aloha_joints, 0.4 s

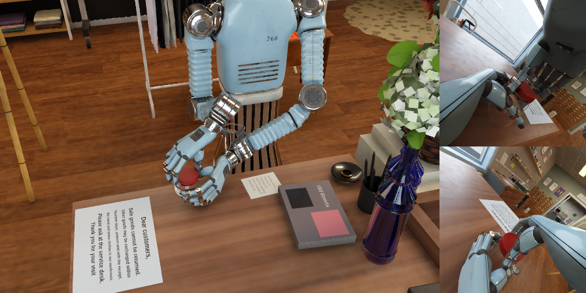R joints 3 3 -5 125 -44 -105 53, 384 -314 96, 0 0 -100, 39 -92 0, 73, tips 16 47 128, 25 135 128, 6 137 127, -11 131 122, -28 132 106. L joints 46 2 -95 68 -66 -36 -155, 380 -323 55, -24 -95 -19, -97 24 0, 81, tips 16 -37 128, 25 -134 128, 6 -136 127, -11 -136 122, -28 -134 106. Torso joints 612. Camera 1380 -442 988, -77 18 -62, 24 97 -2
[0.796, 0.029, -1.659, 1.187, -1.156, -0.633, -2.707, 0.75, 0.016, -0.037, 0.128, 0.025, -0.134, 0.128, 0.006, -0.136, 0.127, -0.011, -0.136, 0.122, -0.028, -0.134, 0.106, 0.045, 0.050, -0.088, 2.188, -0.769, -1.831, 0.922, 0.68, 0.016, 0.047, 0.128, 0.025, 0.135, 0.128, 0.006, 0.137, 0.127, -0.011, 0.131, 0.122, -0.028, 0.132, 0.106, 0.612]

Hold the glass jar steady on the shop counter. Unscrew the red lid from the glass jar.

[0.797, 0.027, -1.658, 1.181, -1.148, -0.626, -2.706, 0.61, 0.017, -0.052, 0.129, 0.024, -0.123, 0.128, 0.006, -0.129, 0.127, -0.011, -0.131, 0.122, -0.028, -0.134, 0.106, 0.019, 0.065, -0.088, 2.204, -0.728, -1.795, 0.901, 0.54, 0.016, 0.060, 0.128, 0.024, 0.121, 0.128, 0.006, 0.127, 0.127, -0.011, 0.126, 0.122, -0.028, 0.132, 0.106, 0.612]
